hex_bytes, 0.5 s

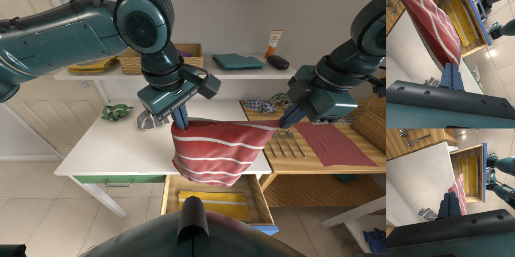R 230 222 261, -8 97 22, 0 22 -97, 2. L -28 219 259, 14 97 20, -71 24 -67, 2. Base. Head 0 43. Camera 1404, 0 68 73, 100 0 0

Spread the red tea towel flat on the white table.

800800800800800800FFF7E58157FF8E28F244DFFF800800800800800
